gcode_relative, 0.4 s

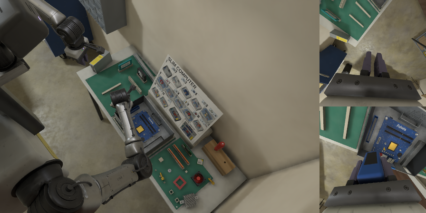R 444 39 191, 13 6 -99, 45 -90 0, 42. L 391 231 462, 0 0 -100, -91 -41 0, 12. Base. Camera 178 -395 1254, 35 27 -90, 72 -69 8

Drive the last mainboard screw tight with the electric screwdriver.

T1 G91 G1 X0.0 Y0.6 Z-0.8 A0.0 B0.0 C0.0 S31.9
